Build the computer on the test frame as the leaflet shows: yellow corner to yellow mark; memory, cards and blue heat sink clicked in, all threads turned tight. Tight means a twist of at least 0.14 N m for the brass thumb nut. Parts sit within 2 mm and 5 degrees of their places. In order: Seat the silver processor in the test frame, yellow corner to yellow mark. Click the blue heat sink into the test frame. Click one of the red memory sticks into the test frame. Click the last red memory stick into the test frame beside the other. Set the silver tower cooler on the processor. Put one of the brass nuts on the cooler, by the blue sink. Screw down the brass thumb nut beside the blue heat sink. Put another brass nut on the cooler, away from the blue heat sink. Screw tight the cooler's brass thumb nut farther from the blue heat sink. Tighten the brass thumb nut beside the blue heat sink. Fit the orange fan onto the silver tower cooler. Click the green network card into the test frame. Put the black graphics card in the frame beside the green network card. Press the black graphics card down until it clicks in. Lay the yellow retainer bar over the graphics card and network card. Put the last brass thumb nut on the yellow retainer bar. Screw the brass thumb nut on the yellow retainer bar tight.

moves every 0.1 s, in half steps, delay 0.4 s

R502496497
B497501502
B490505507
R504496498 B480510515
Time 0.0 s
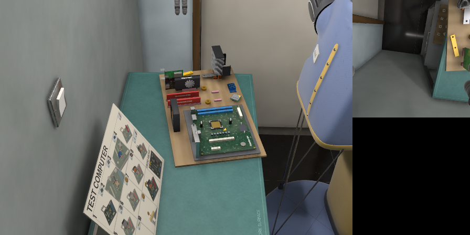C542 R498713674500600500502500400152t500408677i515590678m485590678e601602710

B469514523
B459518529
B452522534
B446525539
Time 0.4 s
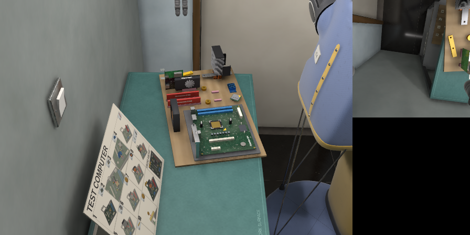C542 R499714669500600499504499400152t500408677i515590678m485590678e602602706

B441526542
B439527544
B438527544
B440527543
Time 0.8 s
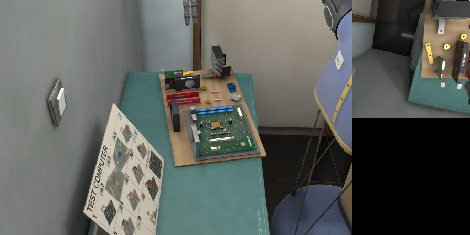C542 R509713645500600500514500401152t500408677i515590678m485590678e607602692

B443525541
B449523536
B456520531
B464516526
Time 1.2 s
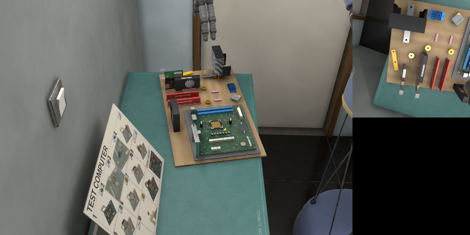C542 R522713618500600500525500403152t500408677i515590678m485590678e613602679

B473512519
B484508511
hold
R501498498
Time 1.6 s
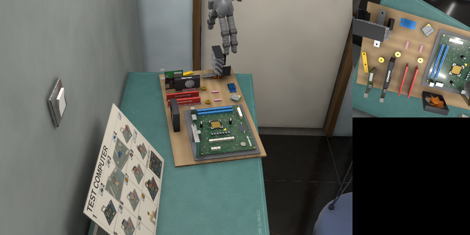C542 R537713596500600500535500406152t500408677i515590678m485590678e620602664

hold
hold
hold
hold
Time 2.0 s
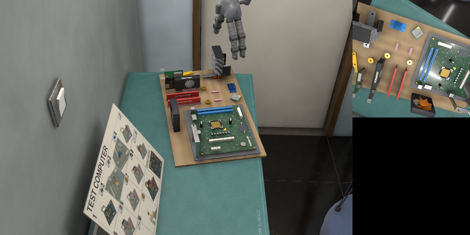C542 R541714590500600500538500407152t500408677i515590678m485590678e624602659

hold
hold
hold
hold
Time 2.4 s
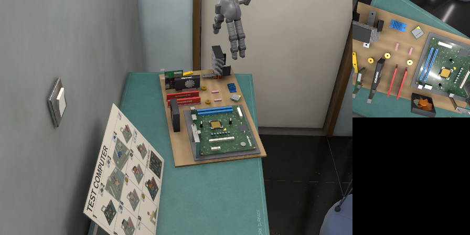C542 R541713590500600500538500407152t500408677i515590678m485590678e624602660

R504494501
hold
R503496502
R505496504
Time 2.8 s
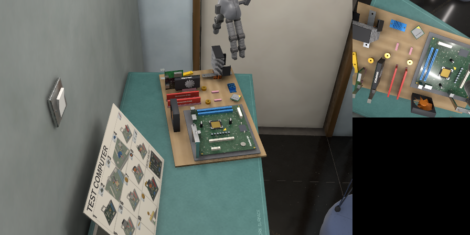C542 R541713590500600500538500407152t500408677i515590678m485590678e624602660

R504496505499502502500
R505494506
R507494507497502500500
R505494506e506504509
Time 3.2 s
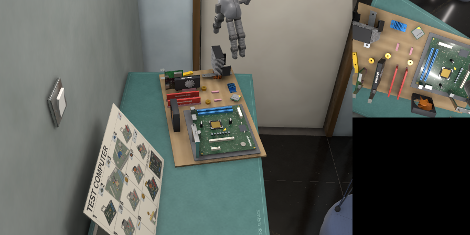C542 R541713591500600500538500407152t500408677i515590678m485590678e624602660

R504494508e507502507
R505492511499502502500e509504511
R506492512497502500500e511508515
R508492513497502500500e511508515
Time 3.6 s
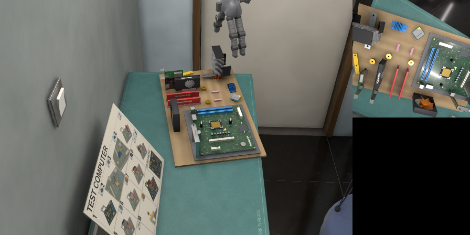C542 R542713593499600498536498407152t500408677i515590678m485590678e627603663

R507494515497502500500e510508517
R507492515497502500500e510510517
R507492515497502500500e512510518
R508494513497502500500e514510518
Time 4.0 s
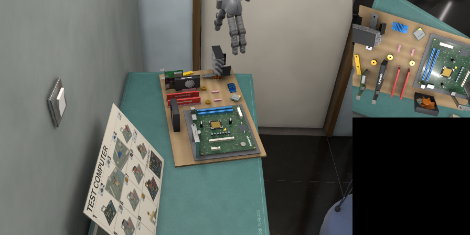C542 R542712595499600496535497407152t500408677i515590678m485590678e629603665

R509494514496502502500e515512521
R508492516496504502500e516514522
R510492517e516512522
R510494517497502500500e515514521
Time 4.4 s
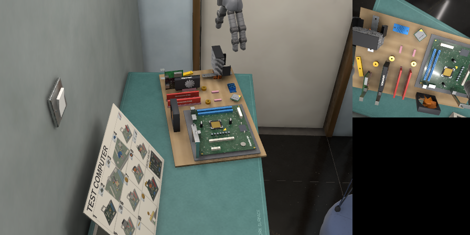C542 R543711598498600494534495406152t500408677i515590678m485590678e632604668

R510494517494502501500e516514522
R510496517494504501500e518516526
R512496518494502501500e517518524
R512496518494502501500e517520524
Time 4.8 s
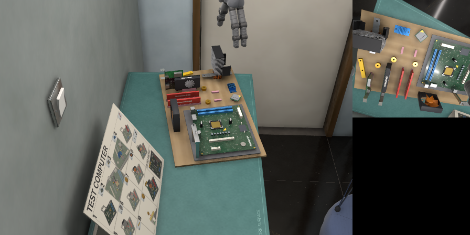C542 R545710602497600491532493406152t500408677i515590678m485590678e636606672

R511496515494502501500e517520524
R511496515494502501500e518520526
R513498517493502500500e518522526
R514500515493502500500e518524526
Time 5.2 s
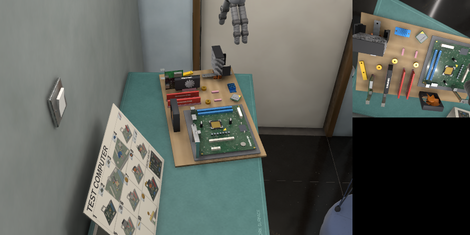C542 R546710606497599487531489405152t500408677i515590678m485590678e641609677

R512500514494502501500e518526526
R512500514494502501500e518528526
R512500514493502500500e520528527
R513500512492502501500e520530527
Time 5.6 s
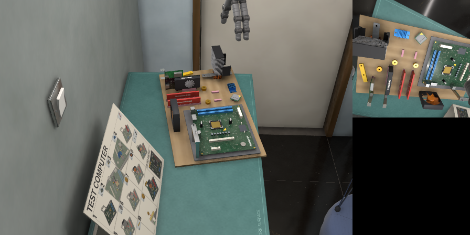C542 R549710610496598481529483406152t500408677i515590678m485590678e647614684

R515502511492502501500e518530526
R513504509492500501500
R511504508490500500500
R513504507491500499500
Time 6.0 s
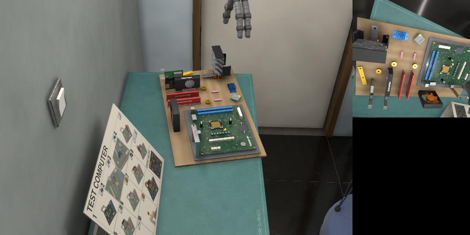C542 R551711613495597476528478406152t500408677i515590678m485590678e651619689

R514506505491500499500
R513506502492500501500
R512506501492500501500
R511506498490500500500
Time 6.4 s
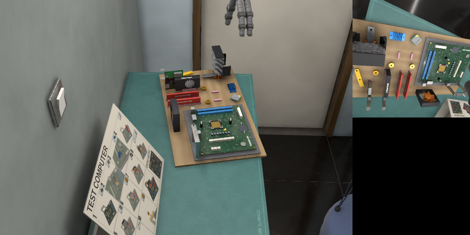C542 R552712615495595470527472408152t500408677i515590678m485590678e655625693

R512508497490498500500
R511508495490498500500e509542521
R510508493490498500500e506546522
R510508490490498500500e505546521
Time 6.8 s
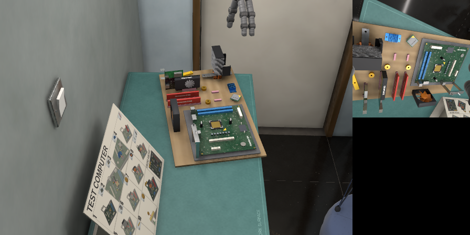C542 R555714615494593463528466410152t500408677i515590678m485590678e658632698

R511508488490496500500e504544518
R509508487489496502500e504544515
R509508484489496502500e504544515
R508506481490496500500e498544513
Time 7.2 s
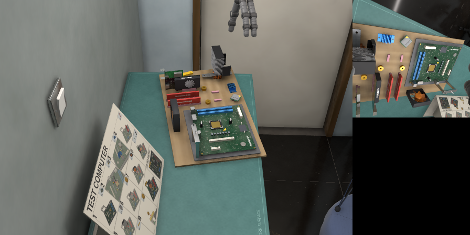C542 R556716614495590456529459413152t500408677i515590678m485590678e660640703

R508506479490494500500e496542512
R506508477490494500500e495542511
R506506477489494502500e496540509
R507504473489494502500e494540508
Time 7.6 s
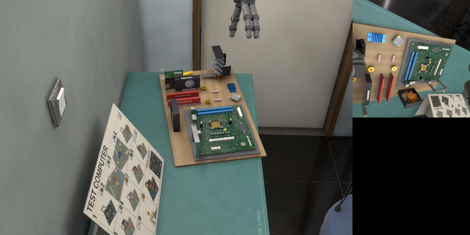C542 R558718611495586449532453418152t500408677i515590678m485590678e661649706

R508504471490494500500e490542507
R507504470490492500500e486542505
R505502469489492502500e489540505
R505502466489492502500e486538502
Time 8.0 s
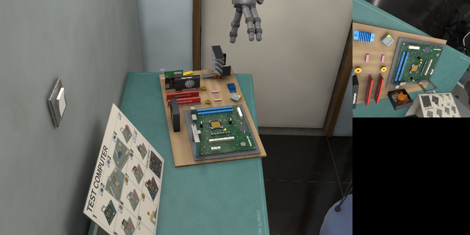C542 R559720606497581441536446424152t500408677i515590678m485590678e660660709

R506500465492492501500e482536502
R505502462492492501500e480534498
R502502460490492503500e481536499
R499500460490492503500e476532492
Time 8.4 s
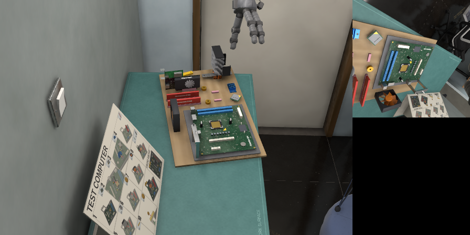C542 R560721600500577436540441430152t500408677i515590678m485590678e657668710

R495500459492492501500e470528493
R492502457492492501500e465532490
R491504454492492501500e465530490
R488502452493492503500e461526486
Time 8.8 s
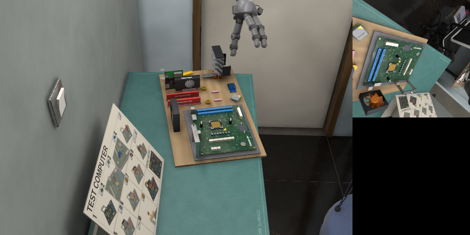C542 R560722591503572431546437437152t500408677i515590678m485590678e651677709

R486504451493494503500e461526486
R485504449493494503500
R481502447495494504500
R481502444496494502500
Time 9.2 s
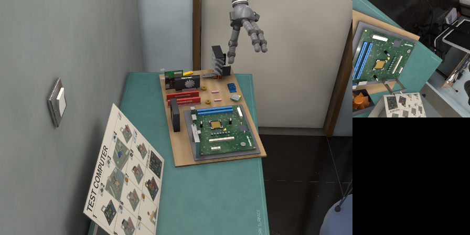C542 R557723582507568427550434444152t500408677i515590678m485590678e642684707

R481500444498492503500
R484500444498492503500e453510476
R485498445498494503500e456504478
R488496442499494504500e454500474
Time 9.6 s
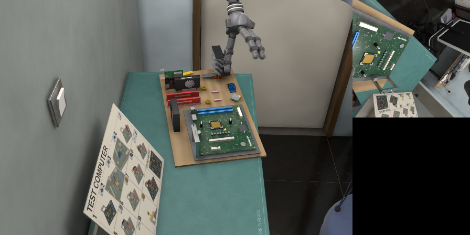C542 R553724572509566425553433448152t500408677i515590678m485590678e635688704

R490498441501492506500e454496472
R491498447501492506500e459492475
R495496449502492504500e458490472
R498496452503492502500e459488468
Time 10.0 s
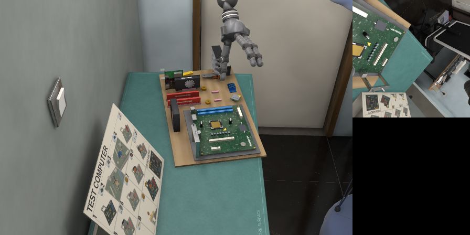C542 R549724559513565425558434452152t500408677i515590678m485590678e621690696

R501496454505492504500e461484472
R504498456506490505500e461484469
R506498457506490505500e463478469
R506500460506490505500e467476474
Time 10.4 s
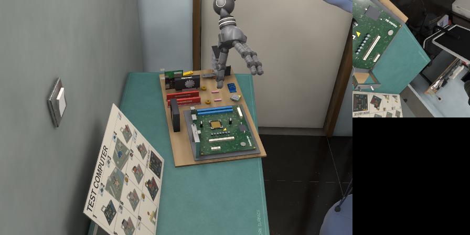C542 R547725548516566427562436455152t500408677i515590678m485590678e611688690

R509498464508492506500e471472472
R509498467511492505500e468472469
R508498471511490505500e469470468
R509500474511490505500e472470470
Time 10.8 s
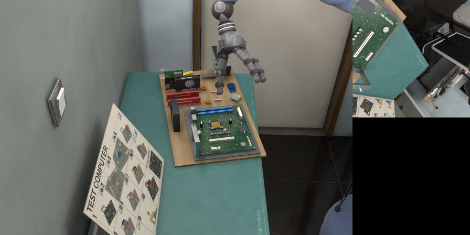C542 R548725540518570431567439457152t500408677i515590678m485590678e604684684

R508496476511492505500e475466470
R508494479511492505500e478462472
R507496480511492505500e479460470
R506496485513494507500e483460473
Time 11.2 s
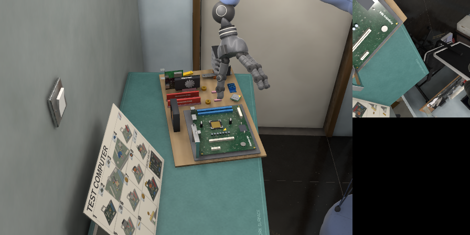C542 R549726534520575437572445458152t500408677i515590678m485590678e597678678

R505494486513494507500e484458471
R505494489513494507500e487460473
R504492491513494507500e489460475
R504492495513494507500e490458473
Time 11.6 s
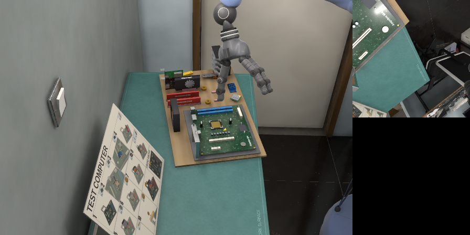C542 R550726530521580444576451458152t500408677i515590678m485590678e592670671

R502492497513494507500e494458478
R504492498513496507500e495458476
R504490501513496507500e498458479
R502488504513496507500e500458480
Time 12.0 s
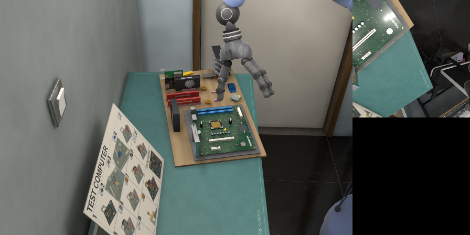C542 R550725528519586453580459457152t500408677i515590678m485590678e589660665

R501490506511496505500e501460481
R503488507511496505500e503460482
R504488508513498507500e503462482
R503486510513498507500e504462484
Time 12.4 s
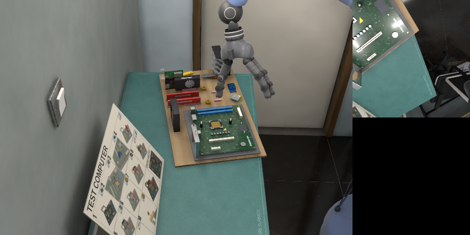C542 R550724529516591462584467456152t500408677i515590678m485590678e588649659

R502486511511498505500e508462486
R502486514511498505500e508466486
R504488515511498505500e508466486
R505486514511498505500e508466486
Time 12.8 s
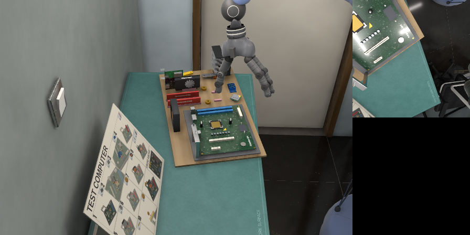C542 R550722531513594470586474456152t500408677i515590678m485590678e589640655

R503486512511498505500e509468487
R504486515511498505500e509470487
R503486517509498504500e511470488
R504484515509500504500e510472490
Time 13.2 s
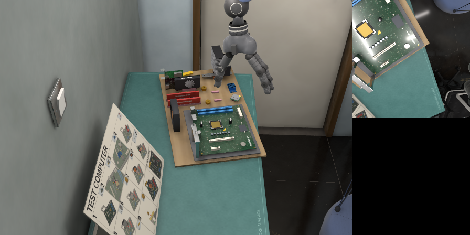C542 R550720534510597476587480455152t500408677i515590678m485590678e591634653

R504486515509500504500e510474490
R504486515509500504500e510476490
R502486514508500503500e510478493
R502486514508500503500e510478493
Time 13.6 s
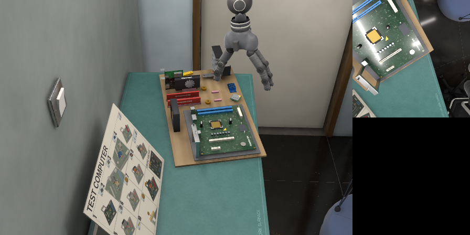C542 R550717539507598484588486455152t500408677i515590678m485590678e594625650

R502486514508500503500e510480493
R505486514508500503500e509482494
R503486512508500503500e508484496
R503488512505500504500e508484496
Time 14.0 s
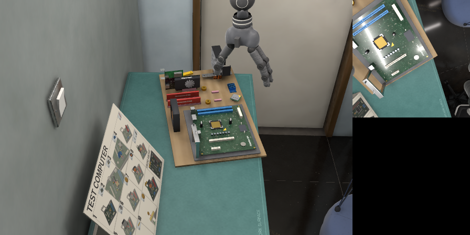C542 R550715542505599489589491454152t500408677i515590678m485590678e596619648

R502490511505500504500e508486496
R503488510506500502500e506488495
R503490510506500502500e506490495
R503490507e507490497
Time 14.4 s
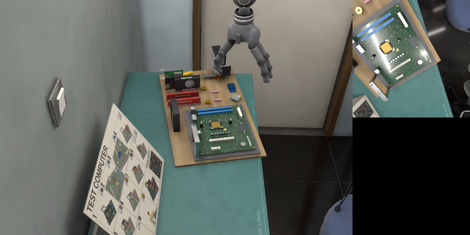C542 R550713545503600494589495454152t500408677i515590678m485590678e599615647

R503490507503500502500
R503492507
R504494505503500502500
R504494505
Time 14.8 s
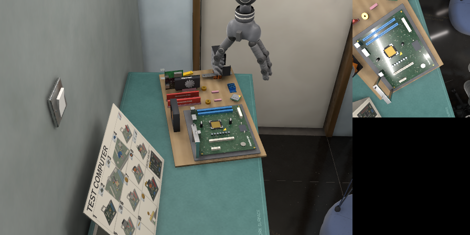C542 R550711548501600497589498454152t500408677i515590678m485590678e601612646

R503494502
hold
R503496500
hold
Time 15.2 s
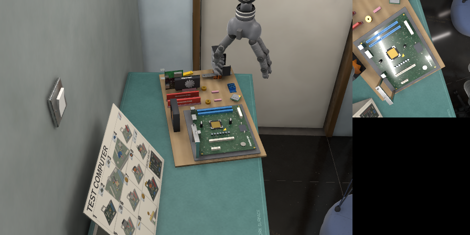C542 R550711549500600499589500454152t500408677i515590678m485590678e601611646

hold
hold
hold
hold
R507494497
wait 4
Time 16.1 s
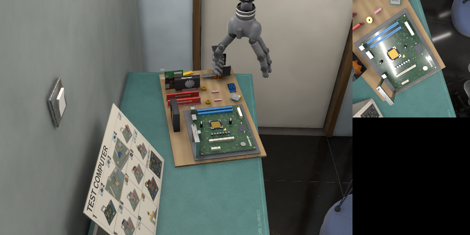C542 R550710550500600499589500454152t500408677i515590678m485590678e602610646

R502498494 B500500499
R501498491e498494489 B500500498
R502496487e496492485 B500500496
R501496481502498501500e492496484 B499499493
R500496476500496500500 B499499491
R501498471500496500500 B500499490
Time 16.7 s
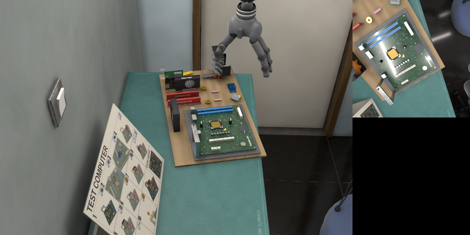C542 R550710549500600499589500454152t500408677i515590678m485590678e602609645

R500496466500496500500 B500499489
R499498460500494500500 B499499487
R499496457500492500500 B499499485
R501496454499492502500e484492464 B499498483
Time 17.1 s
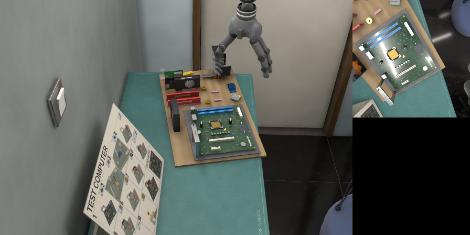C542 R550710549500600500588500453152t500408677i515590678m485590678e603608644

R497496449499494502500e484490461 B499498482
R497498446500494500500e480492459 B499498481
R498498442500492500500e477494456 B499498479
R497498439500490500500e477496456 B499498478
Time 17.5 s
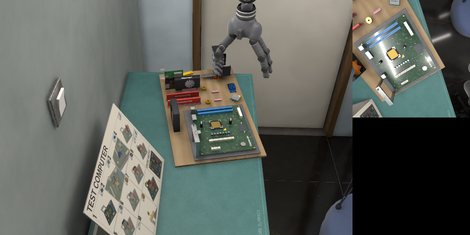C542 R550710549500600500589500454152t500408677i515590678m485590678e605605643

R497496439499490502500e478496455 B499498478
R497496436499490502500e477496454 B499498477
R498496434499492502500e476494451 B499498476
R497496432500492500500 B498498476
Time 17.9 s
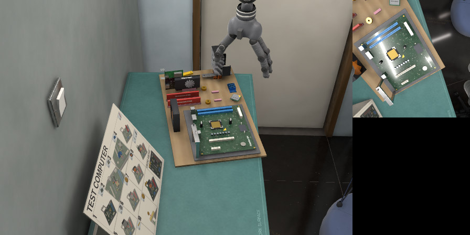C542 R550710549500600500589500454152t500408677i515590678m485590678e607603641

R497498432498490499500 B498497476
R496498430498490499500 B499497475
R495496432499490502500e477496446 B499498475
R496498430499490502500e480494446 B499498475
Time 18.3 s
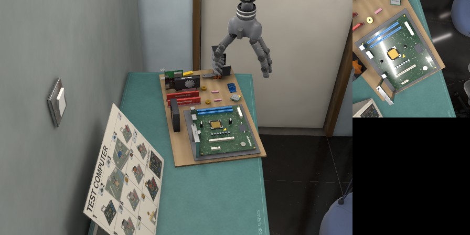C542 R550710549500600500589500454152t500408677i515590678m485590678e610601639

R499496430499490502500 B499498476
R498496434499490502500 B499498476
R497498436500490500500 B498498477
R497498439500492500500 B499497478
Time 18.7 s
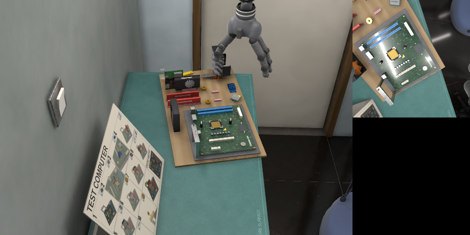C542 R550710549500600500589500454152t500408677i515590678m485590678e614599637

R497498439500492500500 B499498478
R498498442499492502500e483498456 B499498479
R497498446499492502500 B499498481
R499496450500492500500 B499498482
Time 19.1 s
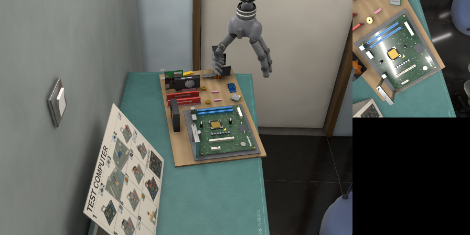C542 R550710549500600500589500454152t500408677i515590678m485590678e616599635

R497498453500494500500 B499499483
R497498456499494502500 B499499485
R499496460499494502500 B499499486
R500498466500496500500 B499498488
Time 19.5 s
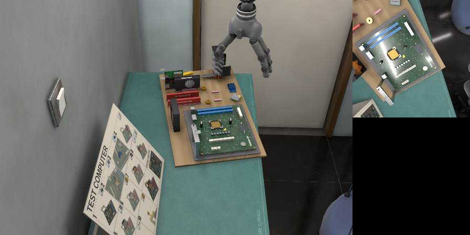C542 R550710549500600500589500454152t500408677i515590678m485590678e619598633

R501498471500496500500 B500499490
R499498477 B500499492
R500496480500498500500e496498485 B500499493
R501496486500498500500 B500500495
